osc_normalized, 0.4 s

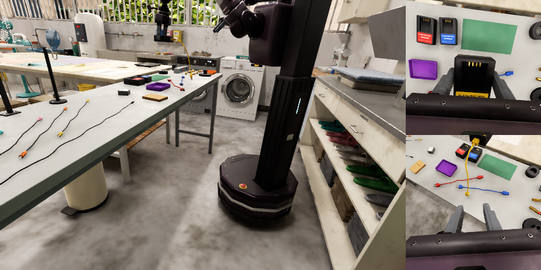R 380 187 1115, 13 66 -74, 98 -18 0, 36. L 500 494 1055, 9 9 -99, 72 -69 0, 65. Camera -799 895 1051, 79 -44 -43, -46 -88 6

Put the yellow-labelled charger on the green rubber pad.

[0.002, 0.001, -0.001, 0.000, 0.000, 0.000, 0.35, 0.219, 0.231, -0.369, 0.001, -0.003, -0.026, 0.09]
